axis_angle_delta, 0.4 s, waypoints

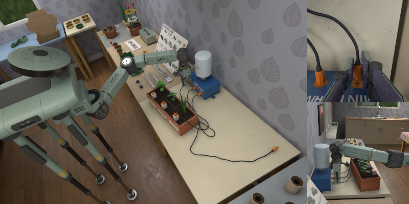R 853 46 56, -1 -1 -100, -5 100 -1, 13. Base. Camera 398 -911 1001, 14 69 -71, 90 -38 -20

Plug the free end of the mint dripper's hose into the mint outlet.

position: 1.7 -0.1 0.0; rotation: 0.09 -0.95 0.30 1.6; gripper: 0.0
base: 0.1 0.0 0.0
